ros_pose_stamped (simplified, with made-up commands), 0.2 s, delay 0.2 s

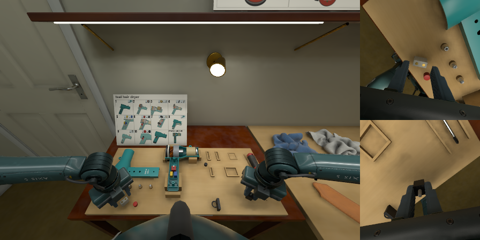R 298 -263 798, 1 0 -100, -49 -87 0, 19. L 289 217 789, 0 0 -100, 73 -69 0, 40. Base. Head 0 38. Camera 116 0 1289, 79 0 -61, 0 -100 0
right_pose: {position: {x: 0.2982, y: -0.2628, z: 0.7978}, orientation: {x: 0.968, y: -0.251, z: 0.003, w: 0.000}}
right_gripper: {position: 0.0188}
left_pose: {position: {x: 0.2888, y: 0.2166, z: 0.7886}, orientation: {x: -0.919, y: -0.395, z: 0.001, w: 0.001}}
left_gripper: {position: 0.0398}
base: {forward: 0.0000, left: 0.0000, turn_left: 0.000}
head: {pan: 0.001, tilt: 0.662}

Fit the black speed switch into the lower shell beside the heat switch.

right_pose: {position: {x: 0.3147, y: -0.2267, z: 0.8615}, orientation: {x: 0.976, y: -0.216, z: 0.002, w: 0.000}}
right_gripper: {position: 0.0000}
